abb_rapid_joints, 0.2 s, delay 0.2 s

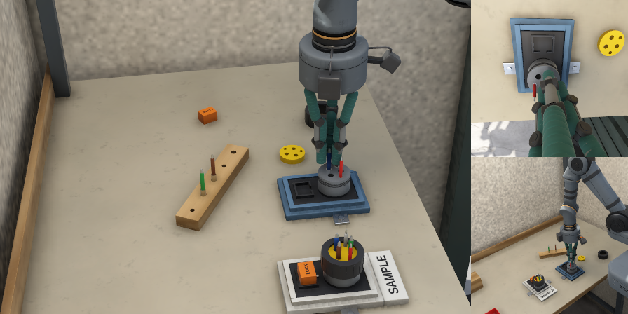R joints -3 -17 30 142 -3 9 -25, 445 91 942, 0 0 -100, 69 -72 0, 12. Torso joints 856. Camera 674 1090 1677, -6 -81 -59, -99 11 -4
MoveAbsJ [-2.9,-17.3,30.4,141.6,-3.4,9.3,-24.7], vmax, fine, tool0;
g_MoveTo 12.0;
Set_torso [856.5];

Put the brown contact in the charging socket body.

MoveAbsJ [-2.1,-16.8,23.9,137.7,-5.8,21.2,-28.4], vmax, fine, tool0;
g_MoveTo 24.0;
